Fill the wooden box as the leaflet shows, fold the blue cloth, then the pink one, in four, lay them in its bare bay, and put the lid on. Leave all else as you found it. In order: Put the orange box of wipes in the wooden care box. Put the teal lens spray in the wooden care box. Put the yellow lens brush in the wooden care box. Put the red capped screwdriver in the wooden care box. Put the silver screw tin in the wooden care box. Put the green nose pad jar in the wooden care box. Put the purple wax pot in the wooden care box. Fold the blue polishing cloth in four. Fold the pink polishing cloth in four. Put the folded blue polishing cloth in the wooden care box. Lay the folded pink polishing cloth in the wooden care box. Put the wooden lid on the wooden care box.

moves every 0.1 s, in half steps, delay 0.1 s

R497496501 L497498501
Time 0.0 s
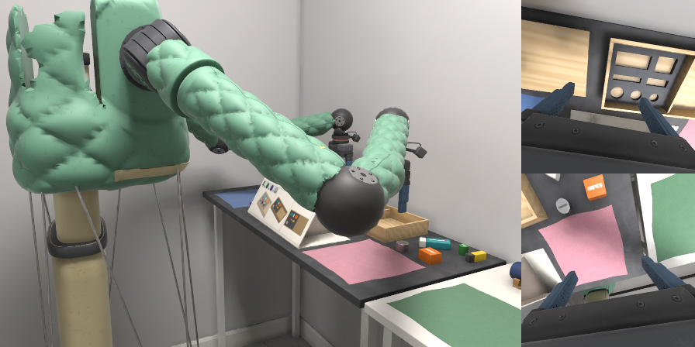C513 R587588549500600500536500407110e536551435 L580600693500600500536500407110e459566724

R497492501 L497492501
R497478501e505488512 L497478501e513482493
R497460501e505470512 L496460503e510464494
R497448501e507458513 L496448503e512452495
R496446500e507460513 L496448500e513454493
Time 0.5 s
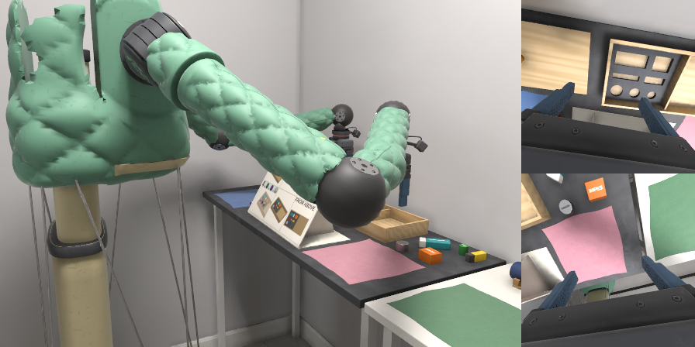C513 R587582549500600500536500407110e536545435 L580593694500600500536500407110e459560724

R497450501e507462513 L497450501e514456491
R497462501e505466512 L497462501e512460490
R496482503e505482512 L497482501e511476492
hold
hold
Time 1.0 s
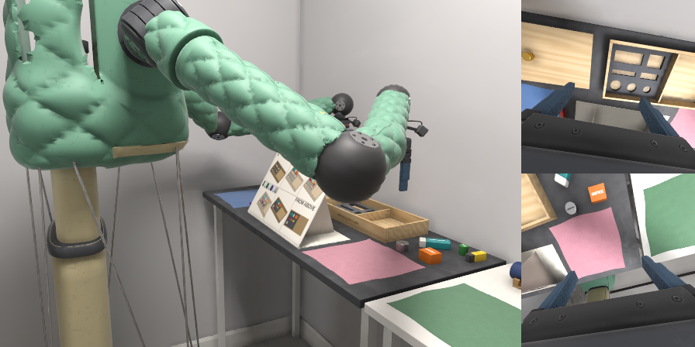C513 R587574549499600500536500407110e536537435 L580586693500600500536500407110e459552724

R499494502
hold
L496496503
L493494510
L490490519
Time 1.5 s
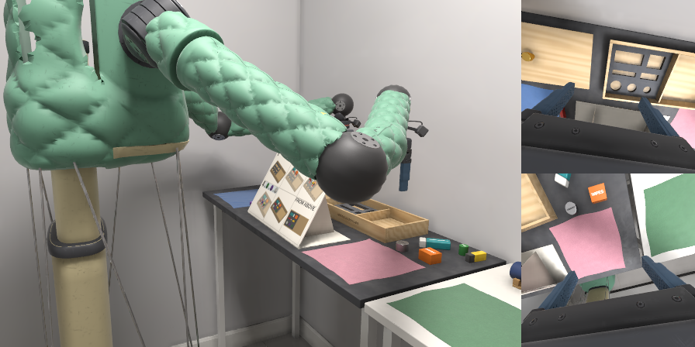C513 R587574549500600500536500407110e536537435 L580586694500600500536500407110e458552724

R497496501 L484488539
L475484559
L465488581
L462494593
L463502589
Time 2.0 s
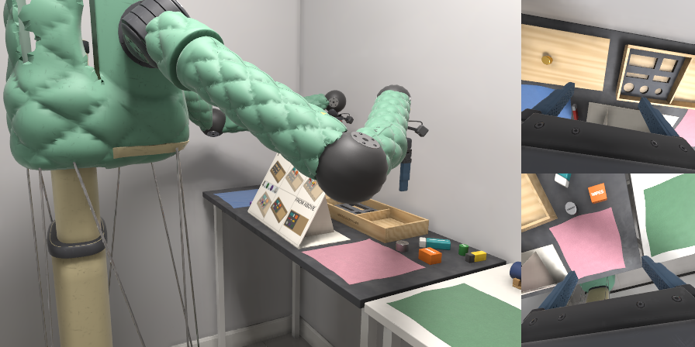C513 R587574549500600500536500407110e536537435 L574584711500600500536500407110e450549732

L467508578
L475510555
L484506534
L492502514
hold
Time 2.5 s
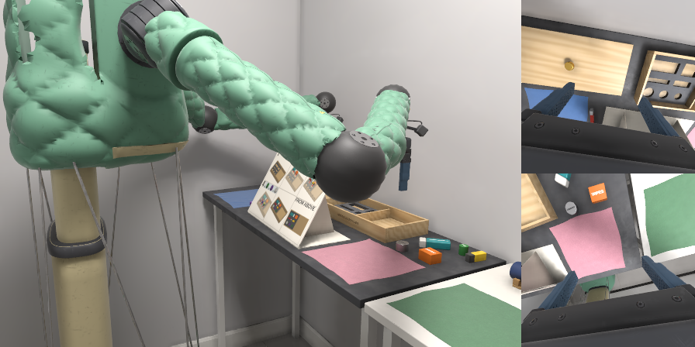C513 R587574549500600500536500407110e536537435 L568586724500600500536500407110e443547736

L498496499
L497496501
hold
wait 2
L496494500
hold
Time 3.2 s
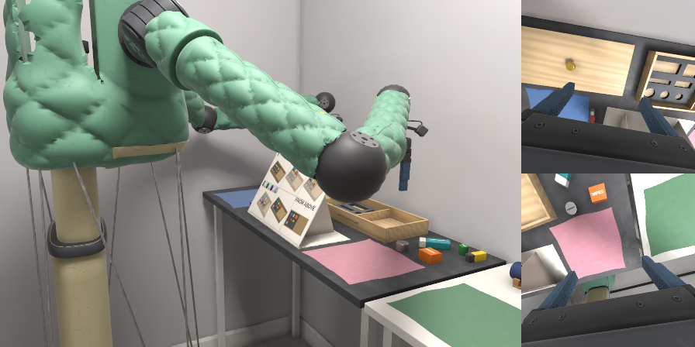C513 R587574549500600500536500407110e536537435 L568586724500600500536500407110e442547736

hold
hold
B501498501
B503491503
B507479506
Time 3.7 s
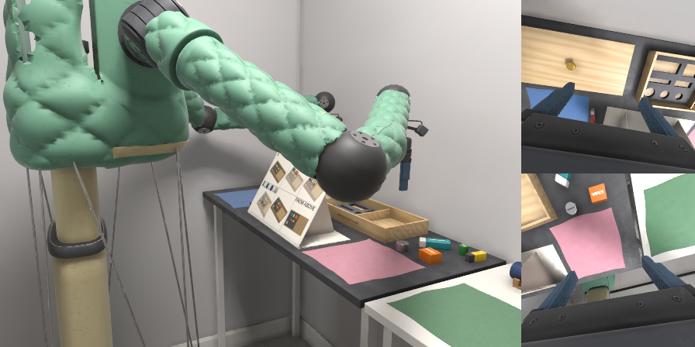C513 R588574549500600499537500407110e538537434 L568586724500600500536500407110e443547735

B510467509
B513459511
B516453513
B517451514
B516451514
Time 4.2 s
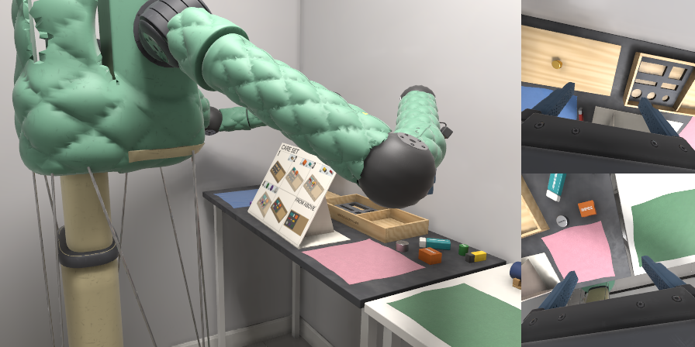C513 R604574538499600500541500409110e558537422 L577585712500600500540500408110e451547718

B513458511
B511466509
B508477506
hold
hold
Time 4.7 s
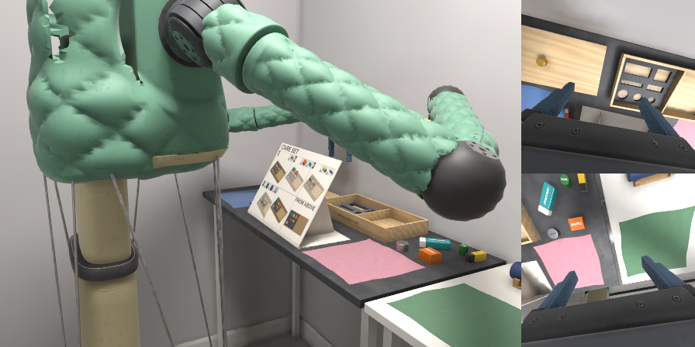C513 R615574532499600500543500410110e572537415 L583585705500600500543500410110e455547708

hold
hold
hold
hold
R502506501500494500460 L499496497
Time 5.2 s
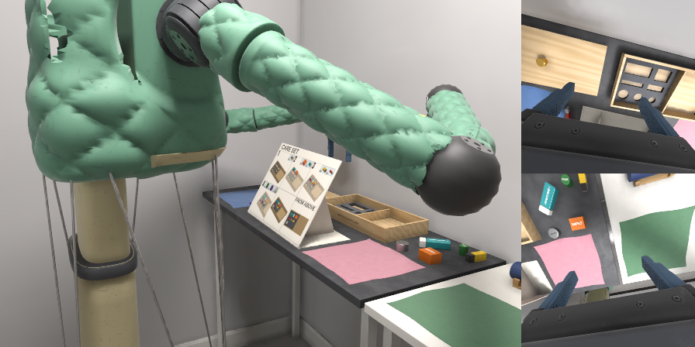C513 R614574533500600500543500410110e572537414 L582586706500600500543500410110e456547708

R501512510500486500460
R502524520500472500460
R505536529500458500469
R508552540501446498500
R513564546501436498500
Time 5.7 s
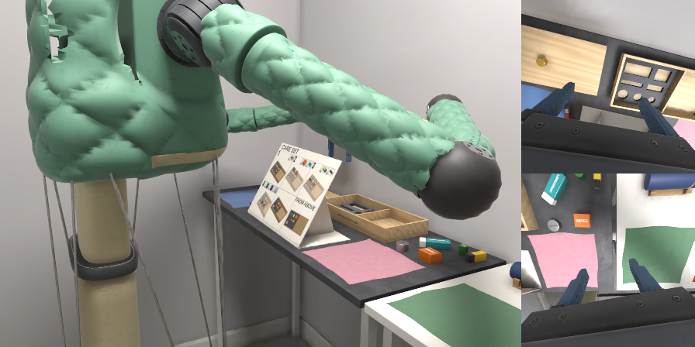C513 R616583539500600500568500427066e574540420 L582585706500600500543500410110e456547708

R513568546500432500500
R514570549500428500500
R515568547501430498500
R513570546501430498500
R513566546501430498500
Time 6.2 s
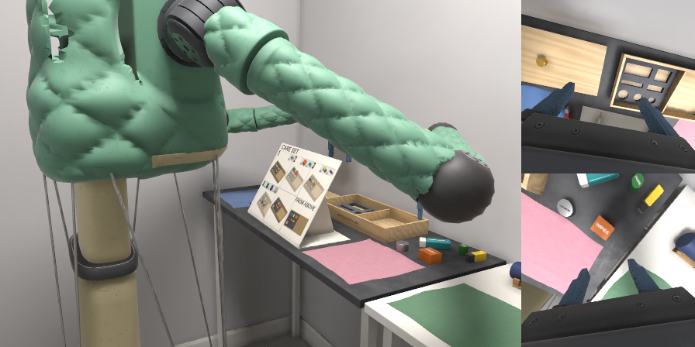C513 R621602552499600499598500482066e578545432 L582586706500600500543500410110e456547708

R512564545503432499500
R509558541503440499500
R508546531501452498500 L498498499
R508530521501466498500
R504518512501480498500
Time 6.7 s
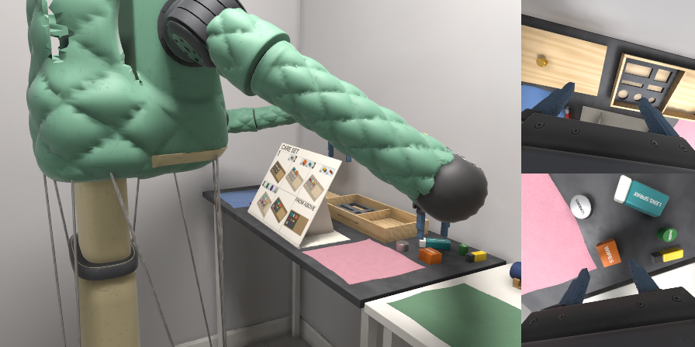C513 R624617561499600500595501532066e581548442 L582586706500600500543500410110e456547708

R500506504500490500500
hold
hold
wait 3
R498496496
hold
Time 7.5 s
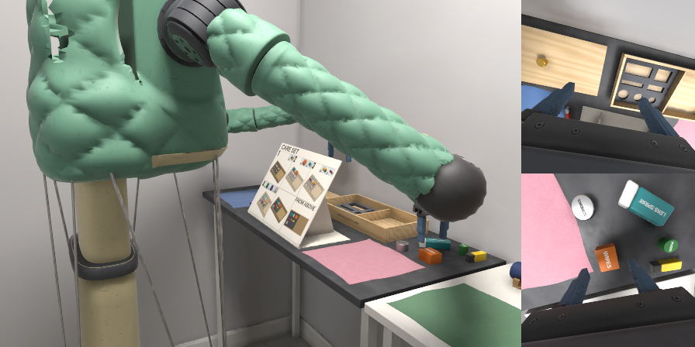C513 R624618562499600500593501536066e581548443 L582586706500600500543500410110e456547708

hold
hold
R498506499501500498500
R497518501
R496534502
R496542502
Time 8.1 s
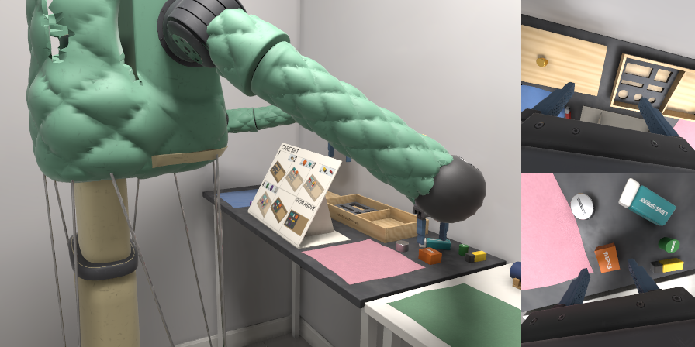C513 R624621562500600500593500536066e580550444 L582586706500600500543500410110e456547708

R498536499e502510520
R499524497e503506518
R500508500501498498500
hold
hold
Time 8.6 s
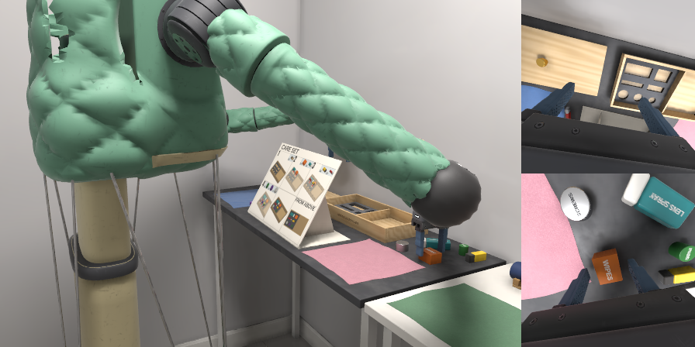C513 R624628563500600500593499537066e580551445 L582586706500600500543500410110e456547708

R498498496500500500460
R499498497500500500460
R498498499500500500460
R498498499500500500460
R498498499500500500461
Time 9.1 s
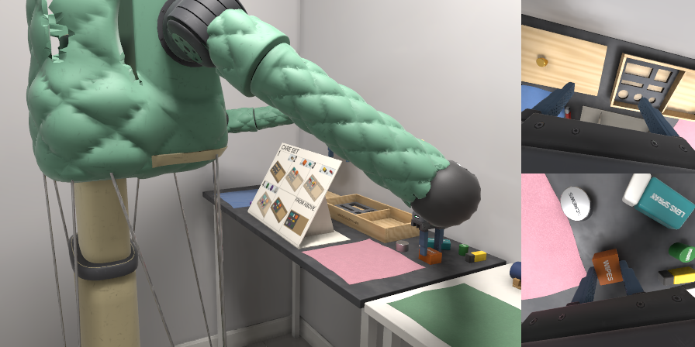C513 R624628563500600500593500537038e580551445 L582586706500600500543500410110e456547708

hold
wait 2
R498486499
R497472501
R496448514
R494434532
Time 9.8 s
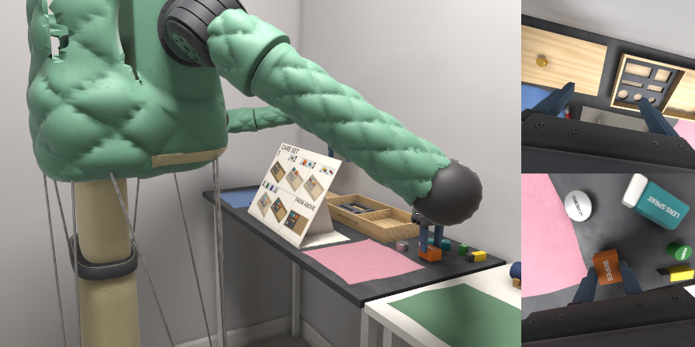C513 R623623564500600501593499537038e581549445 L582586706500600500543500410110e456547708

R490434560
R484444585500498500500
R484454596
R483460601500498500500
R483464605500496500500
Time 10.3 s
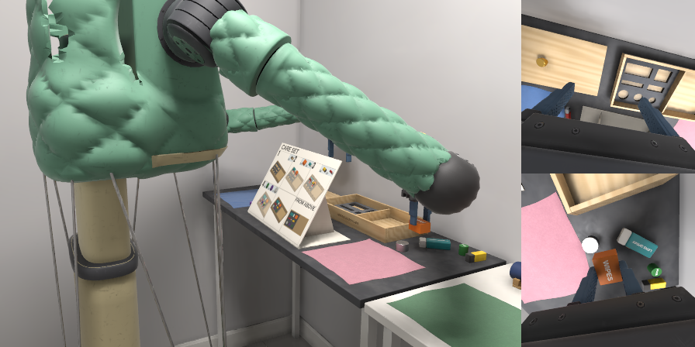C513 R620609586500600500593500538038e586549463 L582586706500600500543500410110e456547708

R482472602
R481474604501498498500
R481480604501498498500
R482486602e506494613
R481490604500498500500
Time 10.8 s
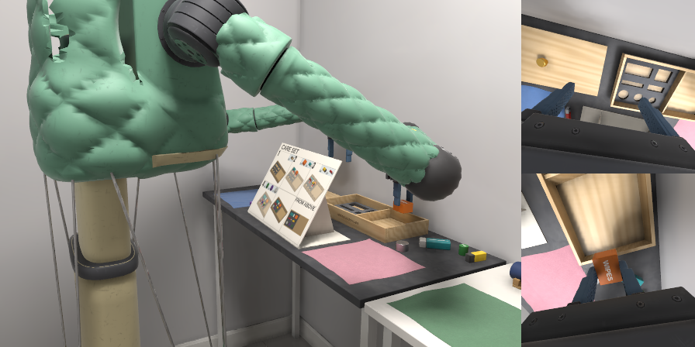C513 R616604614500600500592500540038e589550490 L582586706500600500543500410110e456547708

R483494605501496498500
R482500602
R481504604503498499500
R483508605
R483514605501498498500
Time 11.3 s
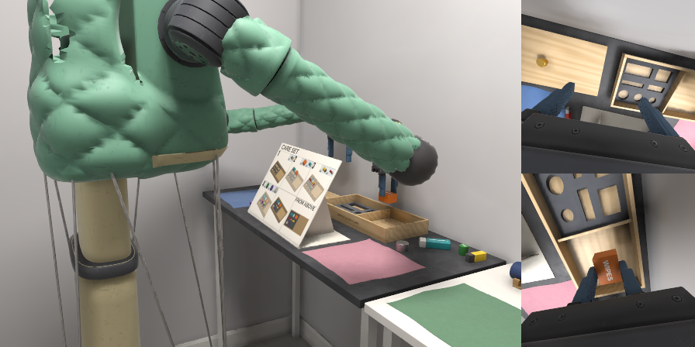C513 R611605643500600500591500542038e586549518 L582586706500600500543500410110e456547708

R483518601501496498500
R484520589
R488522571
R492524542
R496522514
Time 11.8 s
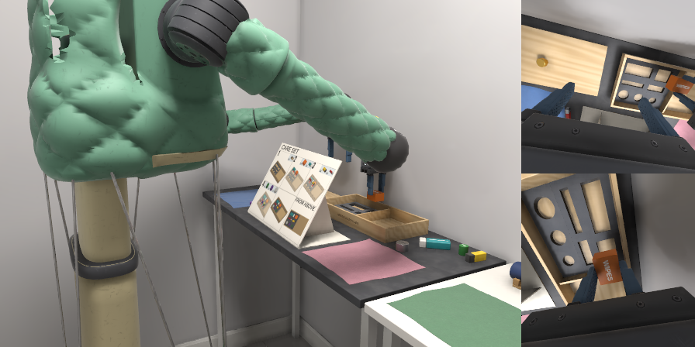C513 R608612665501600500590499543038e578547540 L582586706500600500543500410110e456547708

R498512499
R499502497
hold
hold
hold
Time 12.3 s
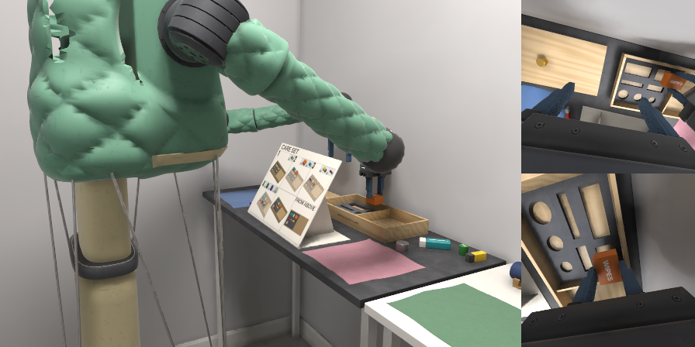C513 R608614665501600501590499543038e577548541 L582586706500600500543500410110e456547708

hold
R499494497
hold
hold
hold
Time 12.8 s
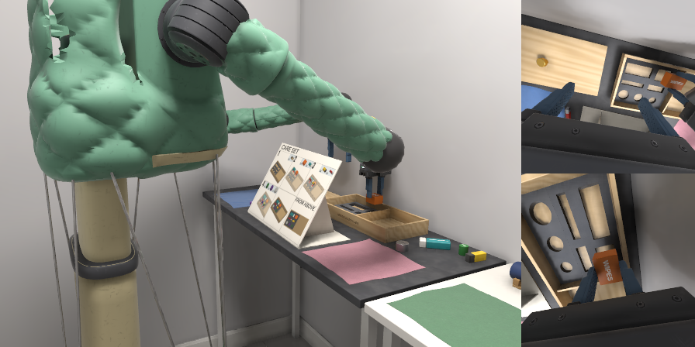C513 R608614665501600501590499543038e577547541 L582586706500600500543500410110e456547708

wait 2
R498500496499498502500
R497504493
R497508493
R499508494
R498508496
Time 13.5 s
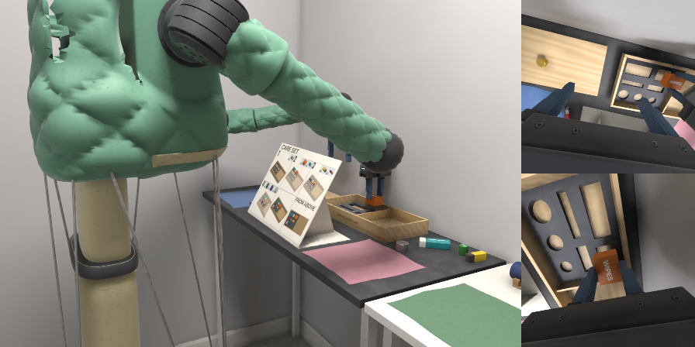C513 R608616665500600500590500544038e577548541 L582586706500600500543500410110e456547708

R499508497
R499508497
R499508497e491492525
R498508496
R499506497
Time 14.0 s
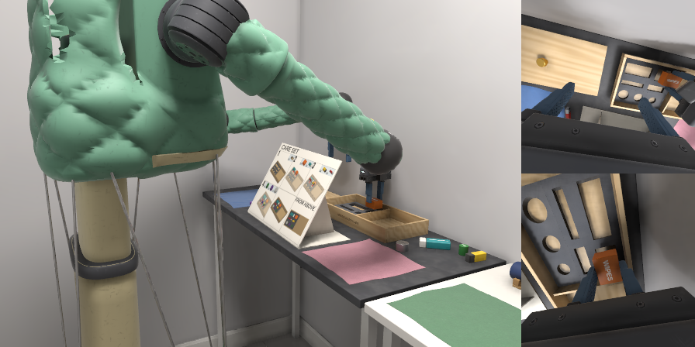C513 R608619665500600500590500544038e576548542 L582586706500600500543500410110e456547708

R498508496
R498508496
R499508497
R498506499
R499508497
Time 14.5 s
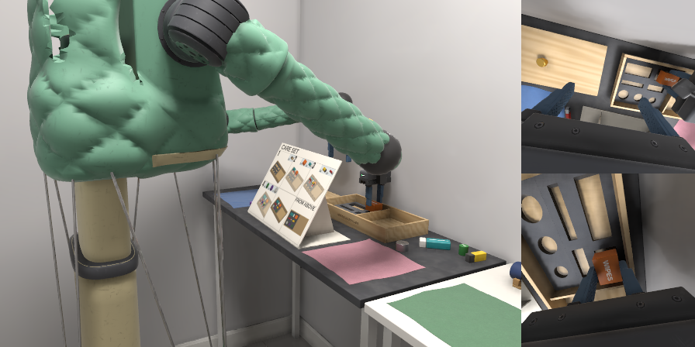C513 R608622665500600500590500544038e575549542 L582586706500600500543500410110e456547708

R498508496
R498508496
R498508496
R499508497
R499506497
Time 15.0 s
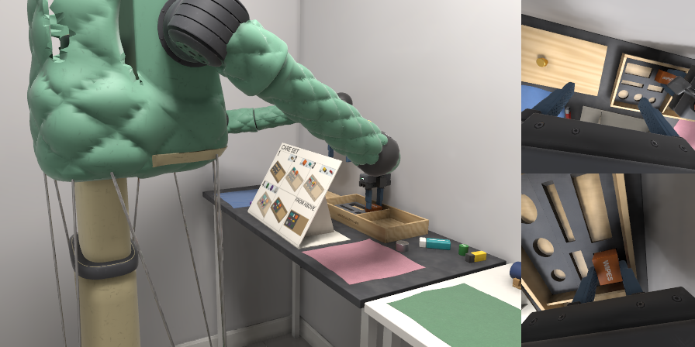C513 R608625665500600500590500544038e574550543 L582586706500600500543500410110e456547708

hold
R498498496
hold
hold
R497496498500500500510
R497496498500500500506
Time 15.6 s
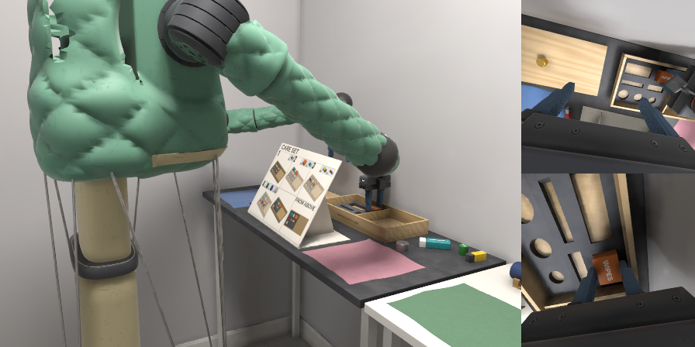C513 R608626665500600500590500544038e574551543 L582586706500600500543500410110e456547708

hold
hold
hold
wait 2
R498484496
R499468494
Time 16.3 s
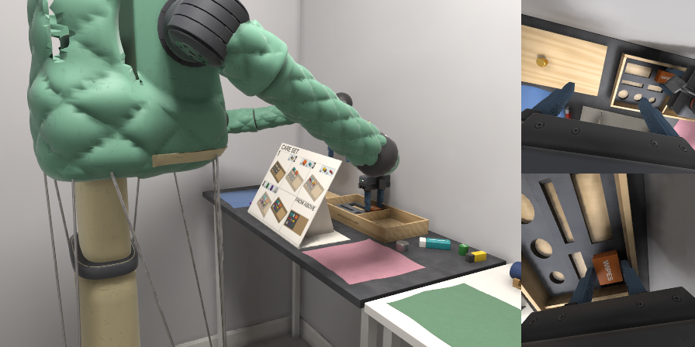C513 R607626665500600500590500544044e574550542 L582586706500600500543500410110e456547708

R503446488500508500500
R508436477502518501516
R513438456502534501500
R521452437500550500500e517500461
R527466425499562502500e516508453
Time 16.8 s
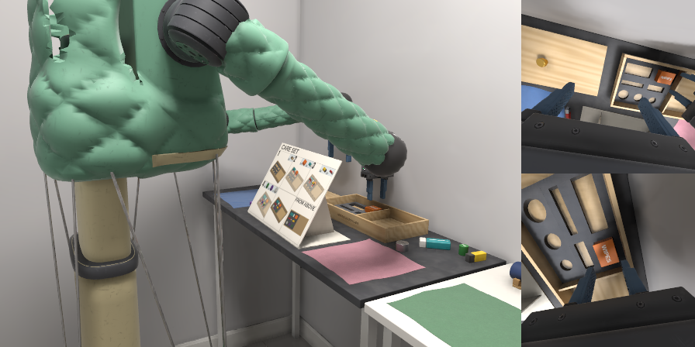C513 R610613658500600501596500527060e580550532 L582586706500600500543500410110e456547708

R530472419499570502500
R529478417499572502500
R531478418500570500500
R529486417500570500500
R528492418500570500500
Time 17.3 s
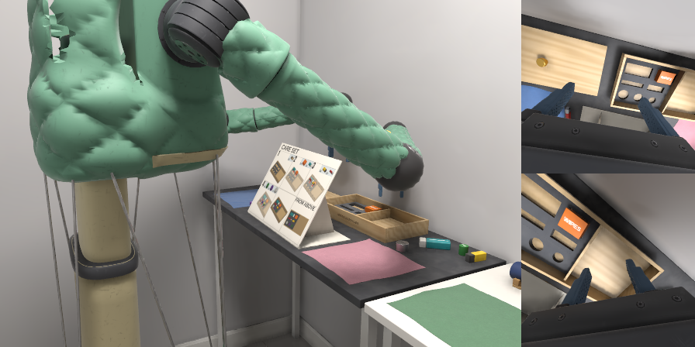C513 R618606638500600501593500464060e581556513 L582586706500600500543500410110e456547708

R529498417499572502500
R530502415500572500500
R529508417500570500500e488522455
R530514419500570500500
R530518419500570500500
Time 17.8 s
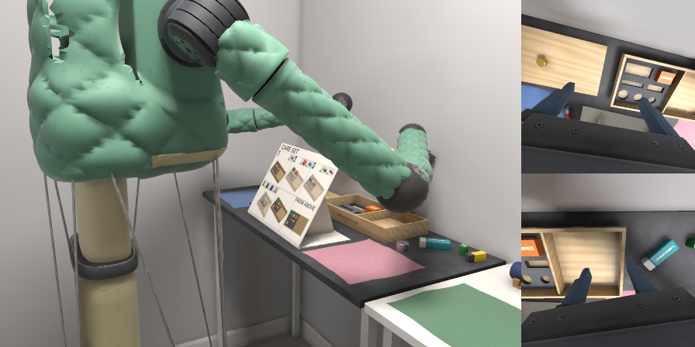C513 R626607616500600501552500414060e578564496 L582586706500600500543500410110e456547708

R528524418500570500500
R530526419500570500500
R527526425500566500500
R524524432500558500500
R519518444500548500500
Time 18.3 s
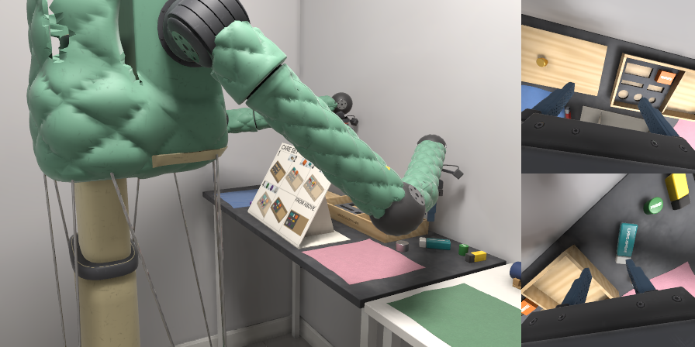C513 R634614596500600500491500400060e571572484 L582586706500600500543500410110e456547708

R513512461500532500500e494504494
R507506478500518500500
R505500489500508500500
hold
hold
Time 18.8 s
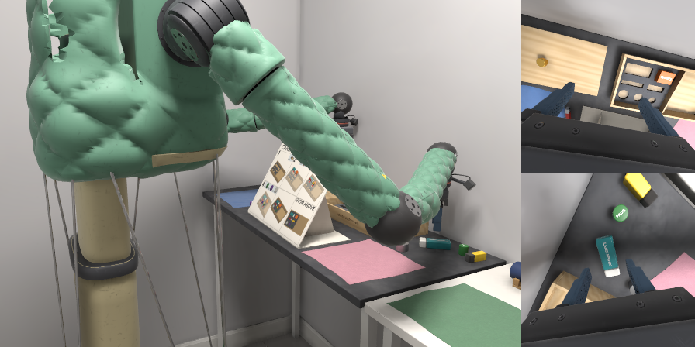C513 R637617589500600500470500405060e569574481 L582586706500600500543500410110e456546708

hold
R498508496
R497522498
R497540498498500499500
R497550498
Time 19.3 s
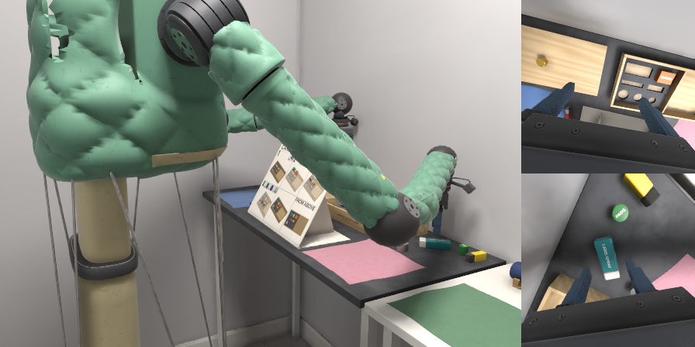C513 R637622589500600500470500405060e568575482 L582586706500600500543500410110e456546708

R497546498
R498532496
R499512497
hold
hold
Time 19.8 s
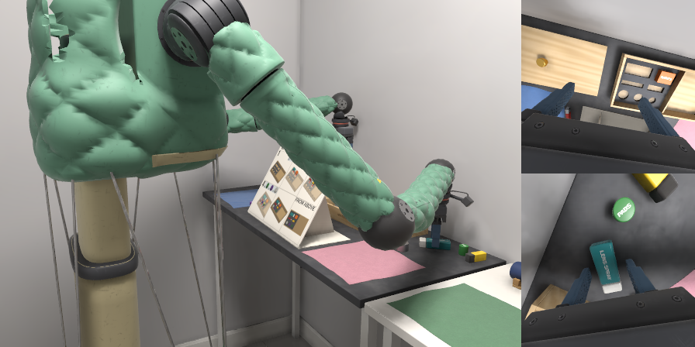C513 R636630589501600499470500405060e566577482 L582586706500600500543500410110e456546708

R499498497500500500460
R499498497500500500460
R498496499500500500460
R498496499500500500460
R499498497500500500467
hold
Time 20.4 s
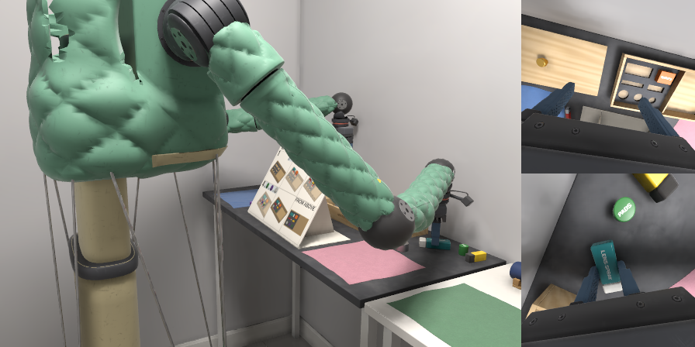C513 R637630589500600499470499405033e566577483 L582586706500600500543500410110e456546708

hold
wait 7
R499488497 L490490494
R498474499500498500500 L480484487
R494450506503494499500 L461472480
R489434517502488501500 L444462472
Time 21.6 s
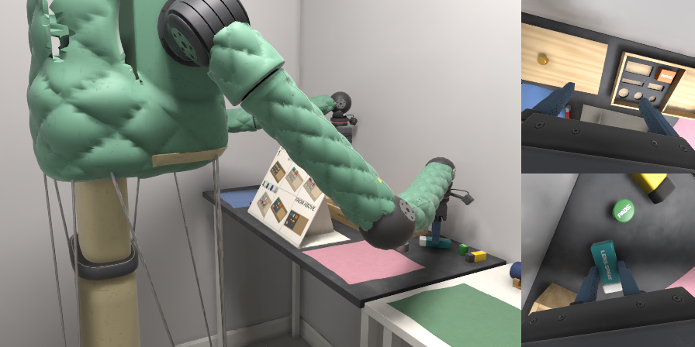C513 R637627589500600499471499404033e567576482 L579584705500600500543500410110e452546709

R481434538500472500500e531472534 L430452465
R475446558500458500500 L423448461e455486519
R470456573500448500500 L417446459e448458533
R467464581500444500500 L417444459e448452533
R467470578500442500500 L419444460e451460525
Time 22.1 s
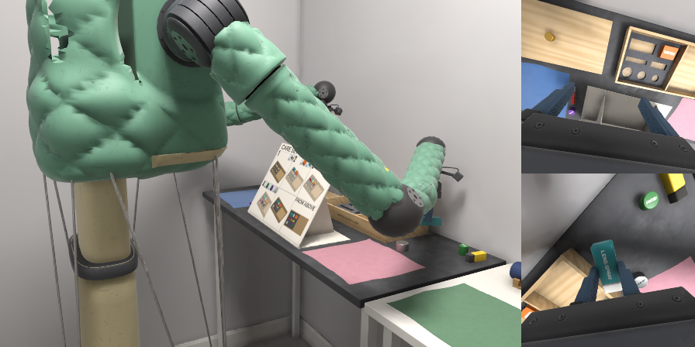C513 R631613603501600500504500400033e574569491 L560572696500600501543501410110e435538717

R465468582500440500500 L417444455e450446530
R467470578500442500500 L417444455e451442528
R465472582502440501500 L418442457
R466480580500442500500 L425450462
R464484583500442500500 L436458466
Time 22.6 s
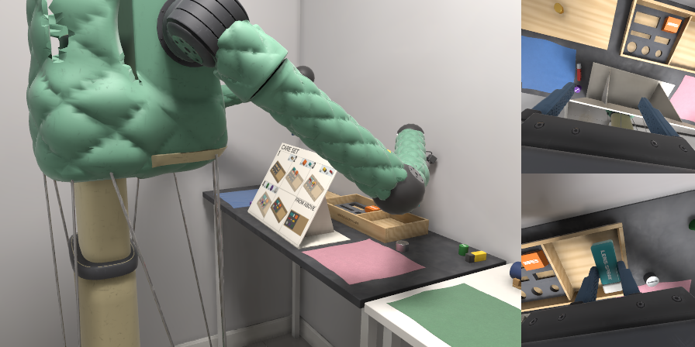C513 R622606625500600500556500417033e579561508 L538558685500600501543500410110e418525723

R466488580500442500500 L458470476
R466492583502440501500 L473480483
R465496585503440499500 L488488490
R465502582501442498500
R464506583501440498500 L498496496
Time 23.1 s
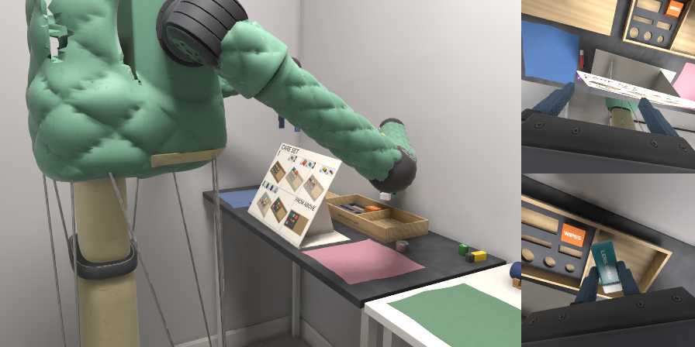C513 R613605648500600500591500458033e579554527 L530552681500600500543500410110e414522724

R463508583500440500500
R462512582500442500500e478462598
R463514581501442498500e474460600
R467514578501444498500
R467514578503444499500
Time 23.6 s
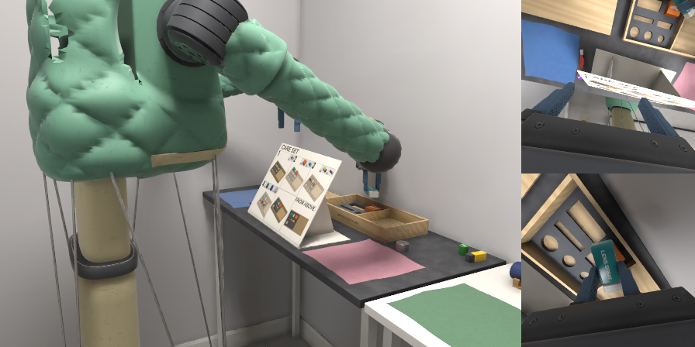C513 R603609671501600500599500511033e574546549 L530552681500600500543500410110e414522724

R470518566503452499500
R478520550501464498500
R487518527500480500500
R493516507500490500500
R497512498
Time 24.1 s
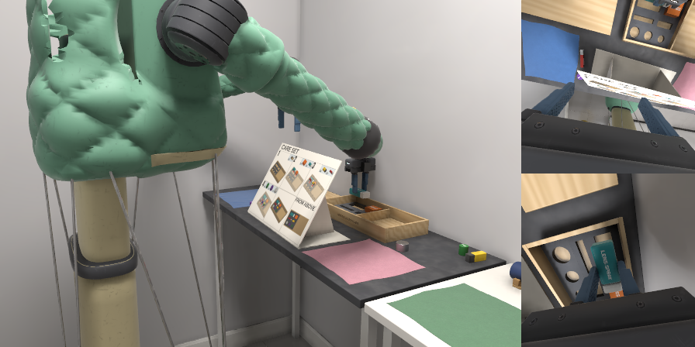C513 R598615685500600500590500543033e567542562 L530553681500600500543500410110e415522724

hold
hold
hold
hold
hold
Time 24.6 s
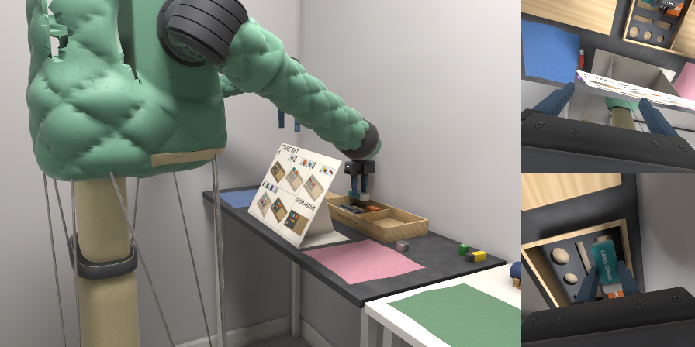C513 R598617685501600500590499544033e566543562 L530552681500600500543500410110e414522724

L500496496
L502496494
L502496494
hold
hold
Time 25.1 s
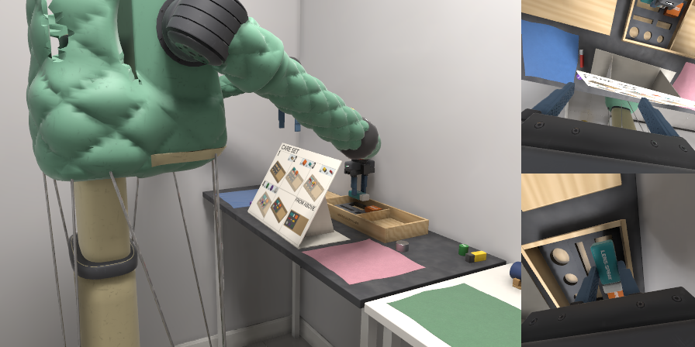C513 R598617685501600500590499544033e566543562 L530552681500600500543500410110e415522724

hold
Re493480526
Re504464527
Re512452526
R499494497e508450529
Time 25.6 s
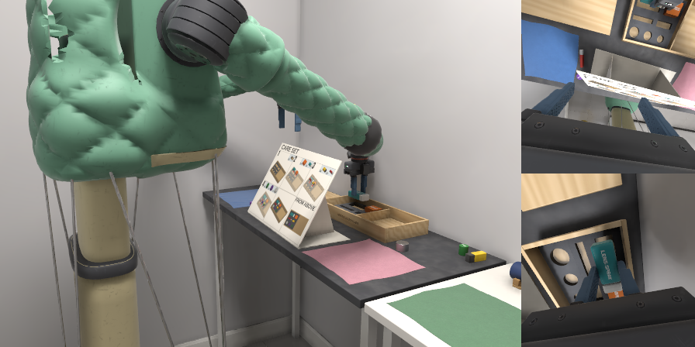C513 R598617685501600500590499544033e570538562 L530552681500600500543500410110e415522724

Re506448532
Re501450536
Re497452534
Re494454536
Re491456537
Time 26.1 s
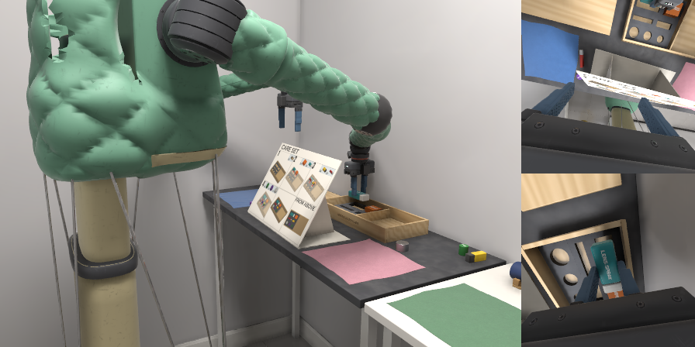C513 R598617685501600500590499544033e576524564 L530552681500600500543500410110e415522724

Re487460539
Re484470537
hold
hold
hold
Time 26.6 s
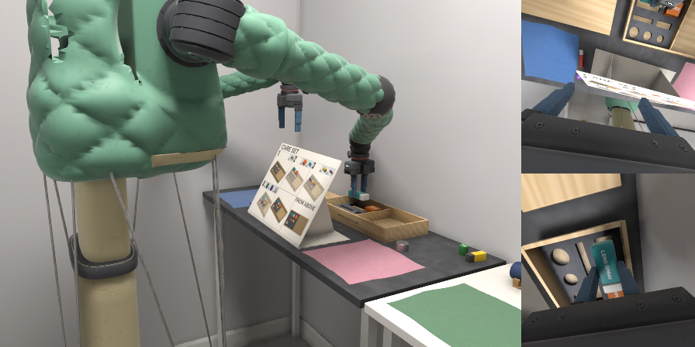C513 R598616685501600500590499544033e578515567 L530552681500600500543500410110e415522724

hold
R499500494
R499506494
R498508496502500501500
R498508496
R499506497
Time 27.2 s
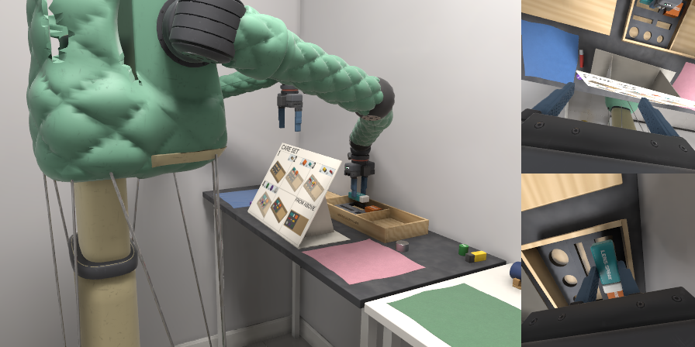C513 R598619685500600501590500544033e577517567 L530552681500600500543500410110e415522724

R499506497
R498506496
R499508494
R499508497
R499508497
